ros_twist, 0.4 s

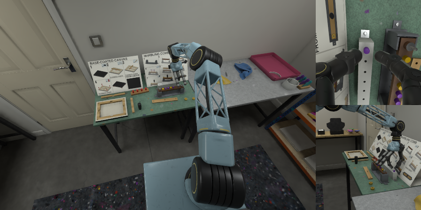R 939 -116 106, -8 -18 -98, -99 -9 10, 21, tips 0 -23 176, 30 124 157, 0 21 178, -30 125 157. Camera 14 193 955, 60 -8 -80, -14 -99 0

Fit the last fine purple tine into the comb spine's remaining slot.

twist: {linear: {x: 0.001, y: -0.001, z: -0.024}, angular: {x: 0.00, y: -0.02, z: 0.00}}
gripper: {position: 0.021}
thumb: {thumb_x: 0.000, thumb_y: 0.000, thumb_z: 0.000}
index: {index_x: 0.000, index_y: 0.000, index_z: 0.000}
middle: {middle_x: 0.000, middle_y: 0.000, middle_z: 0.000}
ring: {ring_x: 0.000, ring_y: 0.000, ring_z: 0.000}
